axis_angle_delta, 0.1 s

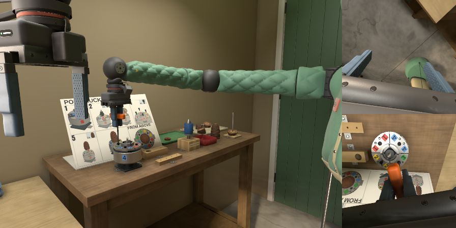R 910 50 176, 0 1 -100, 28 96 1, 15. L 705 566 295, 0 0 -100, 0 -100 0, 110. Base. Camera 447 827 350, 30 -94 -16, -95 -30 -1

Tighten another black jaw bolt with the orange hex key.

right position: 0.0 0.0 0.0; rotation: 0.00 0.00 -1.00 30.0; gripper: 0.6
left position: 0.0 0.0 0.0
base: 0.0 0.0 0.0
